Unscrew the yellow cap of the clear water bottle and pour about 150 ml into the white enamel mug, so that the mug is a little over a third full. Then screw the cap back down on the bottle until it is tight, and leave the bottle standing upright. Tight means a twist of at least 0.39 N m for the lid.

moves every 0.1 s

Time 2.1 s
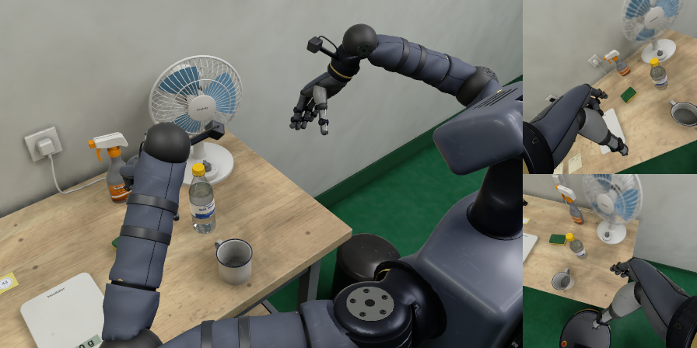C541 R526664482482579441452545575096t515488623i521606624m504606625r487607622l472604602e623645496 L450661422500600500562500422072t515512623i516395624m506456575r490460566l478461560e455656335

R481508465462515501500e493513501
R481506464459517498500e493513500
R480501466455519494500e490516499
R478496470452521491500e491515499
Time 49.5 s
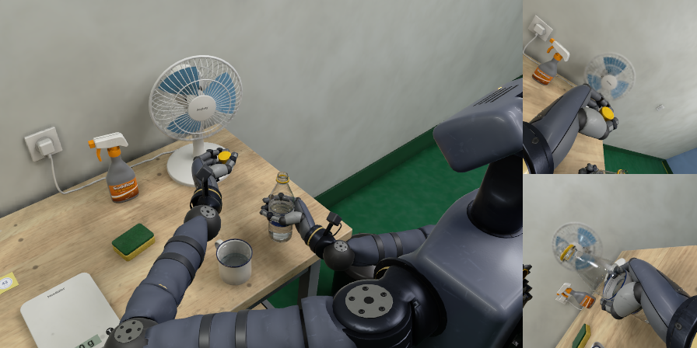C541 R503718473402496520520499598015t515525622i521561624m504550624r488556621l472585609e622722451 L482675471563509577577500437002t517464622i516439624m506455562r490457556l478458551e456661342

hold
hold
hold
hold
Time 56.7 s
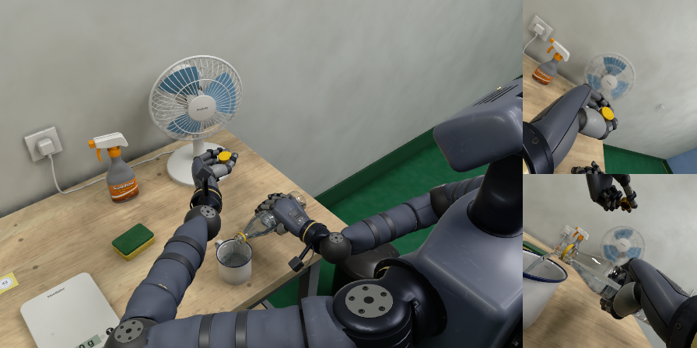C541 R501727471443564551457423548015t515525622i521561624m504550624r488556621l472585609e614710467 L482675471563509577577500437002t516464622i516439624m506455562r490457556l478458551e456661342

hold
hold
hold
hold
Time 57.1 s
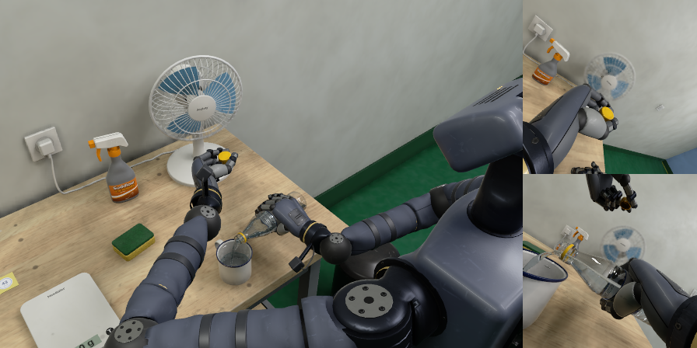C541 R501727471443564551457423548015t515525622i521561624m504550624r488556621l472585609e614710467 L482675471563509577577500437002t516464622i516439624m506455562r490457556l478458551e456661342

hold
hold
hold
hold
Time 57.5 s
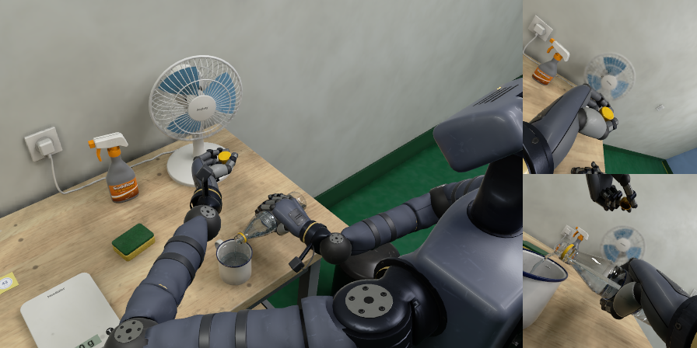C541 R501727471443564551457423548015t515525622i521561624m504550624r488556621l472585609e614710467 L482675471563509577577500437002t516464622i516439624m506455562r490457556l478458551e456661342

hold
R500502500497500503500
R500506499493500507500
R499509498490500511500
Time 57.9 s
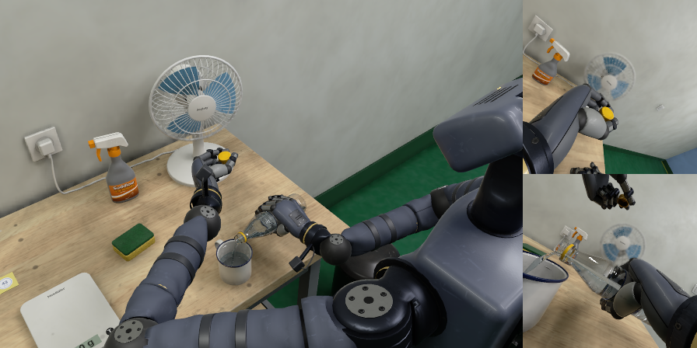C541 R501729471440564548461424552015t515525622i521561624m504550624r488556621l472585609e615711466 L482675471563509577577500437002t516464622i516439624m506455562r490457556l478458551e456661342

R498508497487500513500
R499503497486500514500e504505494
R501495497486500515500
R502489498486500515500
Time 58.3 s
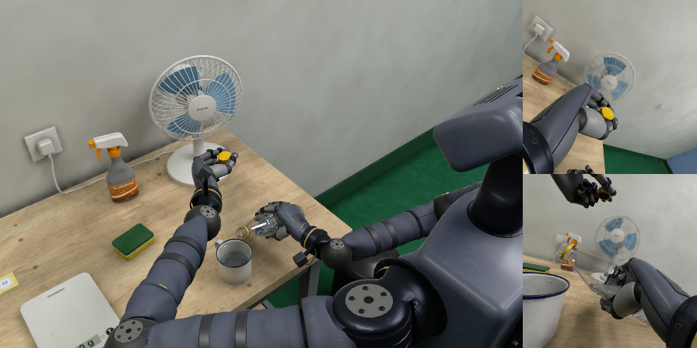C541 R500730469427558536476429566015t515525622i521561624m504550624r488556621l472585609e617714463 L482675471563509577577500437002t516464622i516439624m506455562r490457556l478458551e456661342

R502486499486500515500
R501486500486500515500
R501489500486501514500e504503497
R502491501486501514500e503503496
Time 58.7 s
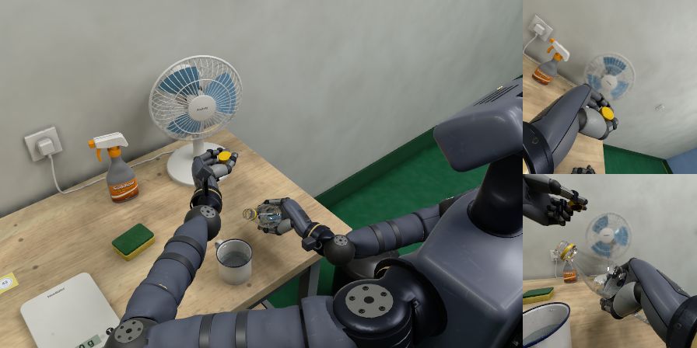C541 R500724468415546525491441581015t515525622i521561624m504550624r488556621l472585609e619715461 L482675471563509577577500437002t516464622i516439624m506455562r490457556l478458551e456661342

R502492502487501515500e504504494
R503493504488502516500e504505493
R504494506488502516500
R505495509489502516500
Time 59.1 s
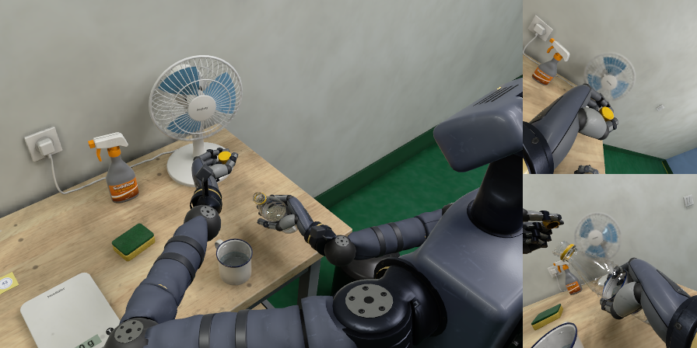C541 R501720470406529519506458590015t515525622i521561624m504550624r488556621l472585609e621717459 L482675471563509577577500436002t516464622i516439624m506455562r490457556l478458551e456661342

R506496511490502516500
R506498512491502516500
R506498511492501514500
R505499509493501511500
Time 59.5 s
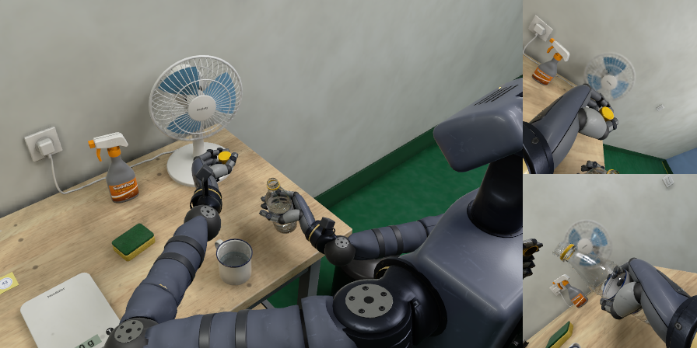C541 R503719475402509519516473595015t515525622i521561624m504550624r488556621l472585609e623719456 L482675471563509577577500436002t516464622i516439624m506455562r490457556l478458551e456661342

R504498507495501508500
R504499506497501505500
R504499506499500503500
R503500504 Lt500483494
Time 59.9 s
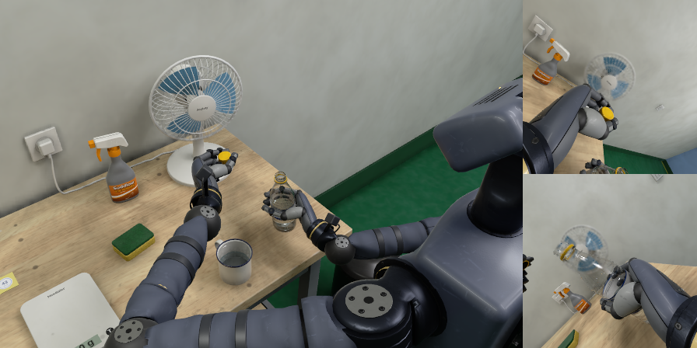C541 R505718478402501519519480596015t515525622i521561624m504550624r488556621l472585609e624719456 L482675471563509577577500437002t516464622i516439624m506455562r490457556l478458551e456661342

R501500501500500500500
hold
R500499499
hold
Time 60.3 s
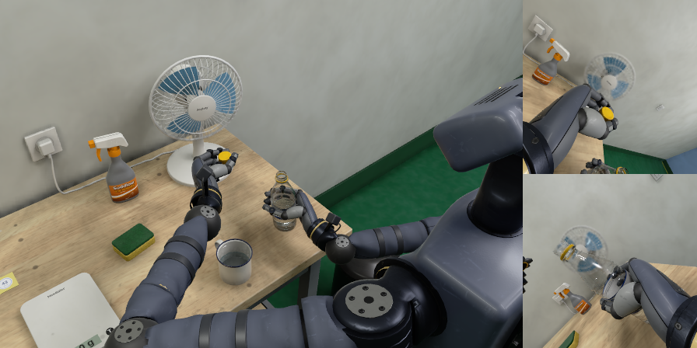C541 R505718478402501519519480596015t515525622i521561624m504550624r488556621l472585609e624719456 L482675471563509577577500437002t516464623i516439624m506455562r490457556l478458551e456661342

hold
hold
hold
hold
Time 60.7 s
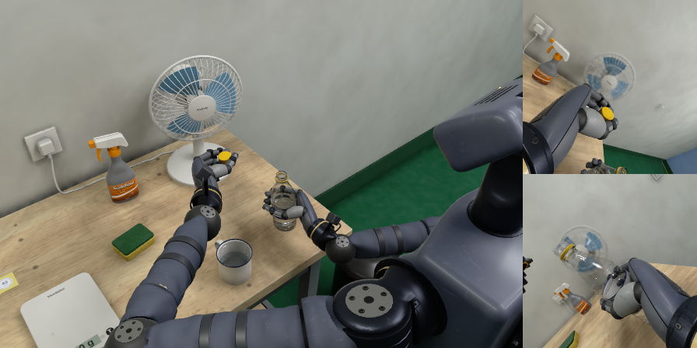C541 R505718478402501519519480596015t515525622i521561624m504550624r488556621l472585609e624719456 L482675471563509577577500437002t516464623i516439624m506455562r490457556l478458551e456661342

hold
hold
hold
hold
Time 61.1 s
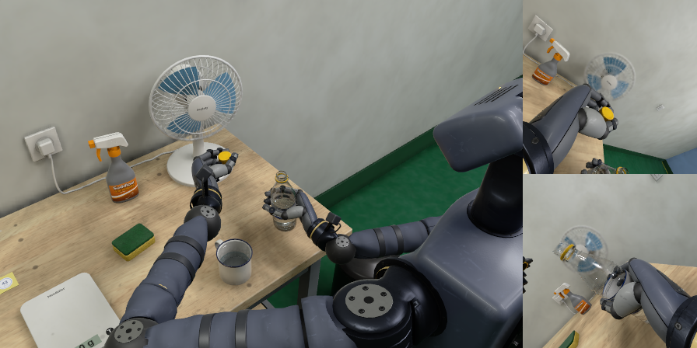C541 R505718478402501519519480596015t515525622i521561624m504550624r488556621l472585609e624719456 L482675471563509577577500437002t516464623i516439624m506455562r490457556l478458551e456661342

hold
hold
hold
hold
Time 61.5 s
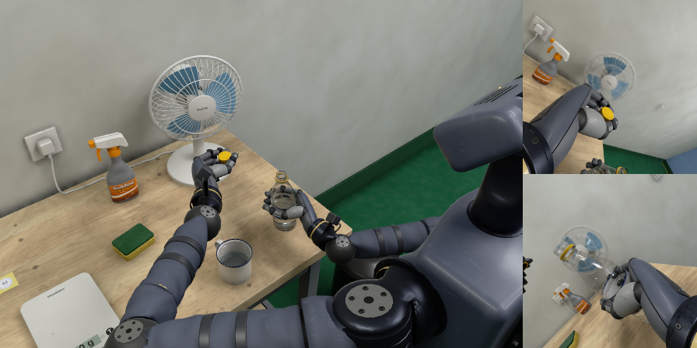C541 R505718478402501519519480596015t515525622i521561624m504550624r488556621l472585609e624719456 L482675471563509577577500437002t516464623i516439624m506455562r490457556l478458551e456661342

hold
hold
hold
hold
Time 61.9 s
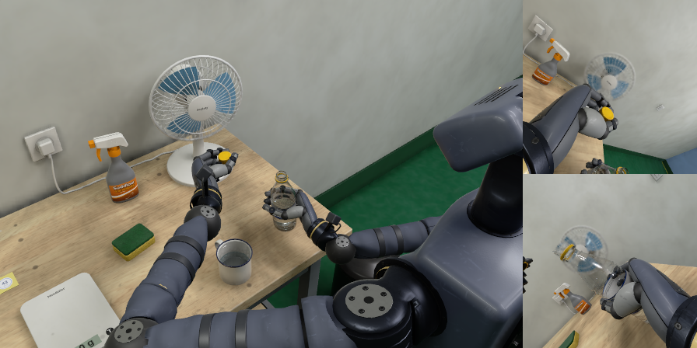C541 R505718478402501519519480596015t515525622i521561624m504550624r488556621l472585609e624719456 L482675471563509577577500437002t516464623i516439624m506455562r490457556l478458551e456661342

hold
hold
hold
hold
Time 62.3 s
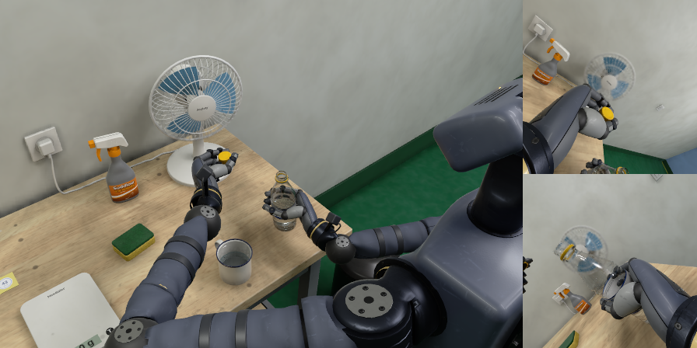C541 R505718478402501519519480596015t515525622i521561624m504550624r488556621l472585609e624719456 L482675471563509577577500437002t516464623i516439624m506455562r490457556l478458551e456661342

hold
hold
hold
hold
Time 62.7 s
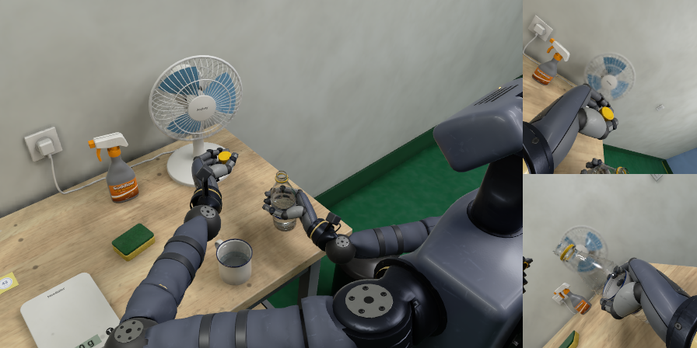C541 R505718478402501519519480596015t515525622i521561624m504550624r488556621l472585609e624719456 L482675471563509577577500437002t516464623i516439624m506455562r490457556l478458551e456661342

hold
hold
hold
hold
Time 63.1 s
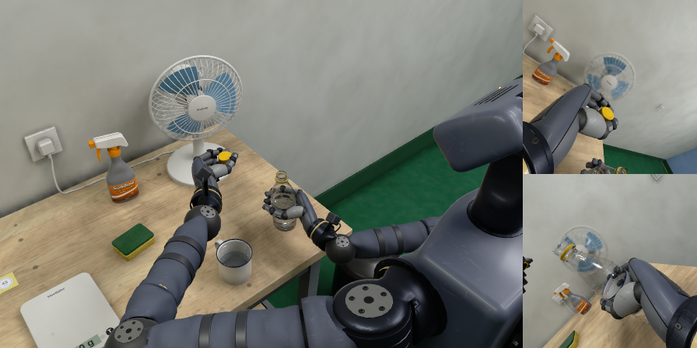C541 R505718478402501519519480596015t515525622i521561624m504550624r488556621l472585609e624719456 L482675471563509577577500437002t516464623i516439624m506455562r490457556l478458551e456661342

hold
hold
hold
hold
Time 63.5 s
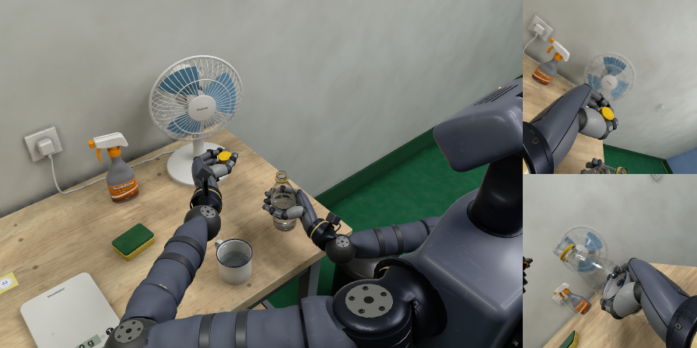C541 R505718478402501519519480596015t515525622i521561624m504550624r488556621l472585609e624719456 L482675471563509577577500437002t516464623i516439624m506455562r490457556l478458551e456661342

hold
hold
hold
hold
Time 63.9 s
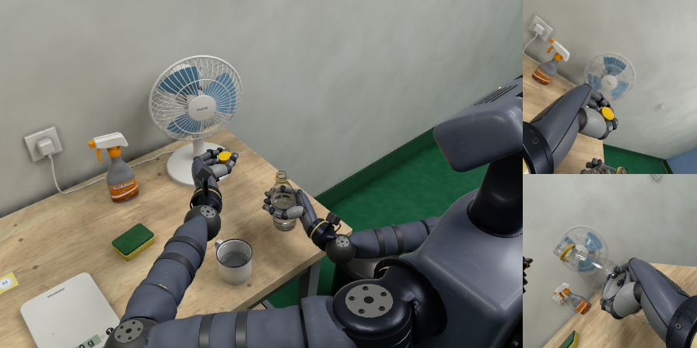C541 R505718478402501519519480596015t515525622i521561624m504550624r488556621l472585609e624719456 L482675471563509577577500437002t516464623i516439624m506455562r490457556l478458551e456661342

hold
hold
hold
hold
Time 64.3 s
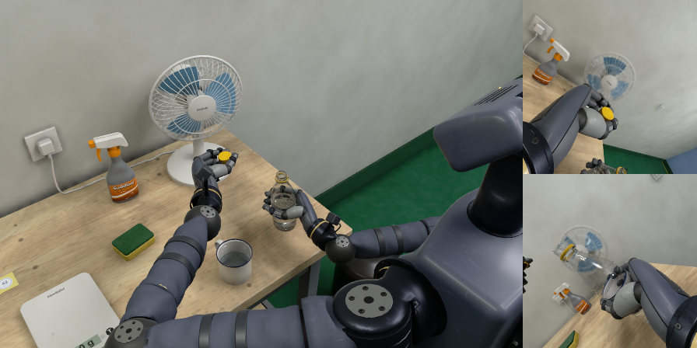C541 R505718478402501519519480596015t515525622i521561624m504550624r488556621l472585609e624719456 L482675471563509577577500437002t516464623i516439624m506455562r490457556l478458551e456661342

hold
hold
hold
Lt499483493
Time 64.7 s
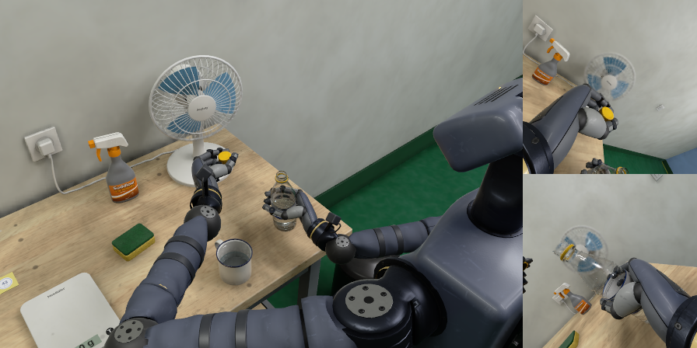C541 R505718478402501519519480596015t515525622i521561624m504550624r488556621l472585609e624719456 L482675471563509577577500437002t516464623i516439624m506455562r490457556l478458551e456661342

hold
hold
hold
hold
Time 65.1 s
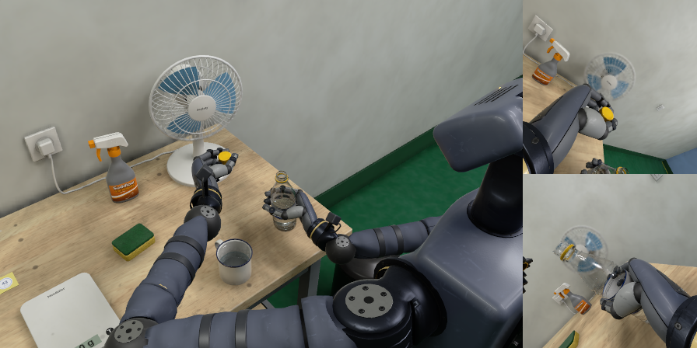C541 R505718478402501519519480596015t515525622i521561624m504550624r488556621l472585609e624719456 L482675471563509577577500437002t515464622i516439624m506455562r490457556l478458551e456661342

hold
hold
hold
hold
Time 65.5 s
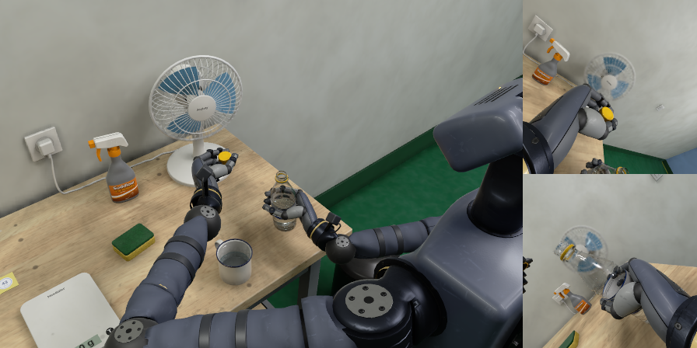C541 R505718478402501519519480596015t515525622i521561624m504550624r488556621l472585609e624719456 L482675471563509577577500437002t515464622i516439624m506455562r490457556l478458551e456661342

hold
hold
hold
hold
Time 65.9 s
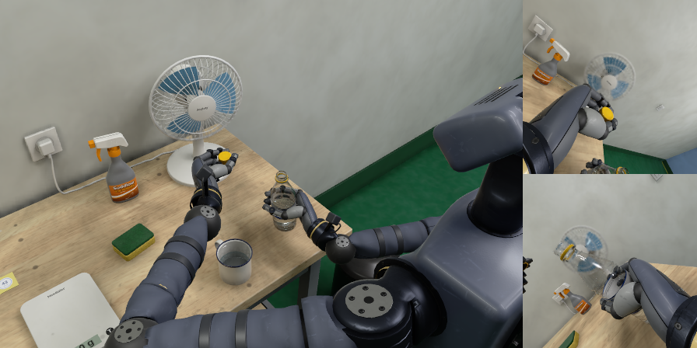C541 R505718478402501519519480596015t515525622i521561624m504550624r488556621l472585609e624719456 L482675471563509577577500437002t515464622i516439624m506455562r490457556l478458551e456661342

hold
hold
Lt502482493
hold
